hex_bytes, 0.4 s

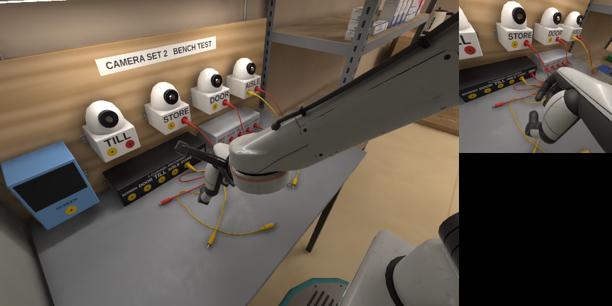R -65 435 397, -43 90 6, 13 0 99, 14, tips 24 41 154, 24 92 157, 9 62 105, -14 57 94, -30 55 85. Base. Camera 1344, 0 63 78, 100 0 0

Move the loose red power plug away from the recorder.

9FD85CB7892E81158FE4B800800800800800800800800800800800800800800800800800800
